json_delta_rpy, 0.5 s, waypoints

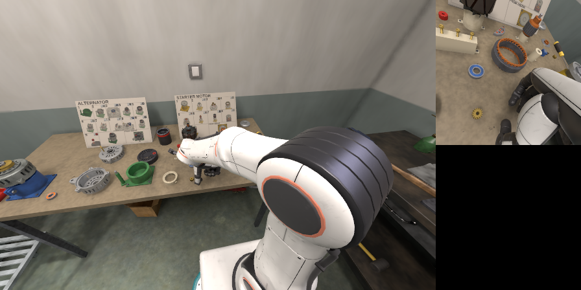R 490 133 18, -14 12 -98, 76 -63 -18, 18, tips 24 39 155, 24 95 157, 9 62 106, -15 57 94, -31 55 85. Base. Camera 24 142 655, 74 -13 -66, -17 -98 0

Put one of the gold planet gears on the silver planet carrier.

{"arm": {"position": {"x": 13.6, "y": 58.7, "z": 11.7}, "rotation": {"roll": 0.0, "pitch": 0.0, "yaw": -0.5}, "thumb": {"thumb_x": -0.5, "thumb_y": -0.4, "thumb_z": -0.9}, "index": {"index_x": 0.5, "index_y": 0.2, "index_z": -0.4}, "middle": {"middle_x": -0.1, "middle_y": 0.1, "middle_z": 0.2}, "ring": {"ring_x": -0.1, "ring_y": 0.1, "ring_z": -0.1}, "little": {"little_x": 0.4, "little_y": -0.1, "little_z": 0.2}}}
